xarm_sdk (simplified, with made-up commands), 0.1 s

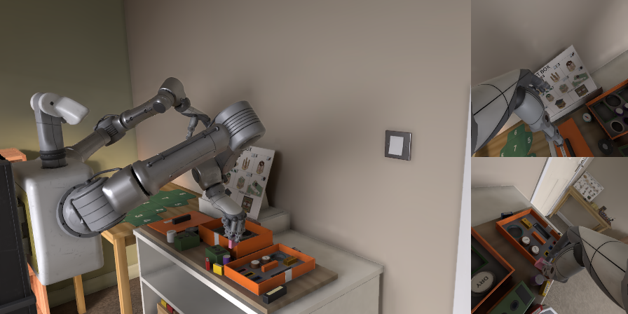R 525 -167 131, -1 7 -100, 22 -97 -7, 1, tips 17 38 133, 17 60 135, 7 49 68, -12 47 60. L 648 187 389, 0 0 -100, -100 0 0, 104, tips 9 10 133, 25 -112 135, 6 -113 135, -11 -113 131. Base. Camera -212 -1167 665, 59 78 -21, 79 -61 -4
right.set_servo_cartesian([525.1, -167.4, 130.5, -176.0, -0.5, 13.0])
right.set_gripper_position(6)
right.move_thumb(16.5, 37.8, 133.4)
right.move_index(17.4, 60.4, 135.1)
right.move_middle(6.8, 49.0, 67.6)
right.move_ring(-11.5, 46.9, 60.0)
left.set_servo_cartesian([648.2, 187.1, 388.7, 179.9, -0.1, -90.0])
left.set_gripper_position(850)
left.move_thumb(8.8, 10.0, 133.1)
left.move_index(24.9, -112.5, 134.8)
left.move_middle(6.5, -112.6, 135.3)
left.move_ring(-11.3, -113.3, 131.3)
base.move(0.0, 0.0, 0.0)

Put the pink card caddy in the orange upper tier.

right.set_servo_cartesian([510.9, -213.0, 111.8, -176.0, 0.0, 1.5])
right.set_gripper_position(2)
right.move_thumb(17.2, 49.5, 129.1)
right.move_index(19.4, 48.6, 130.9)
right.move_middle(6.8, 49.0, 67.4)
right.move_ring(-11.5, 47.0, 60.1)
left.set_servo_cartesian([648.2, 186.7, 388.8, 179.8, 0.0, -90.0])
base.move(-0.2, 0.0, 0.0)
